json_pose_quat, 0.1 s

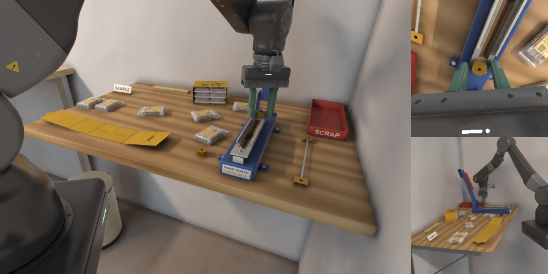R 555 271 67, 0 0 -100, -99 12 0, 38. Base. Camera 291 -281 309, 18 86 -47, 98 -20 1
{"arm": {"position": [0.555, 0.271, 0.067], "rotation": [0.001, -0.665, 0.747, -0.002], "gripper": 0.038}, "base": [0.000, 0.000, 0.000]}

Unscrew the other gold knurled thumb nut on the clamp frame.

{"arm": {"rotation": [0.002, -0.665, 0.747, -0.001], "gripper": 0.000}}
